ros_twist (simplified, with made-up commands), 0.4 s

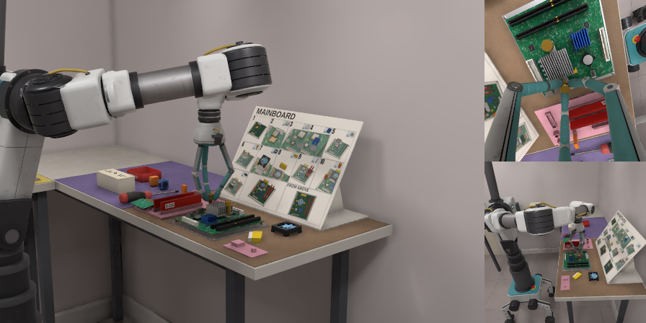R 527 -128 59, 0 0 -100, -59 81 0, 12, tips 0 -12 198, 10 6 199, -12 6 199. Base. Camera -540 -1380 510, 67 71 -21, 73 -69 0

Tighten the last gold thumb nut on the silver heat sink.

twist: {linear: {x: -0.001, y: 0.000, z: -0.002}, angular: {x: 0.00, y: 0.00, z: -1.76}}
gripper: {position: 0.013}
thumb: {thumb_x: 0.000, thumb_y: -0.046, thumb_z: 0.018}
index: {index_x: 0.064, index_y: 0.027, index_z: 0.027}
middle: {middle_x: -0.057, middle_y: 0.035, middle_z: 0.026}
cmd_vel: {linear: {x: 0.000, y: 0.000}, angular: {z: 0.000}}
